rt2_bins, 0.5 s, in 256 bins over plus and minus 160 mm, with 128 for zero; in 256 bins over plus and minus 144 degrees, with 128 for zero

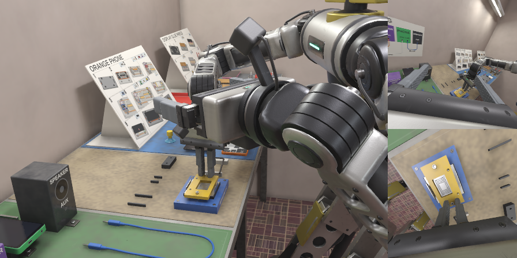R 343 -48 47, 0 0 -100, 92 -40 0, 14. L 334 289 332, 55 -83 -7, -83 -56 5, 110. Base. Camera 316 776 466, 6 -94 -35, -100 -4 -5

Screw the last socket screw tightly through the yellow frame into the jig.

0 128 128 128 128 128 185 222 128 128 128 128 128 128 0 128 128 128
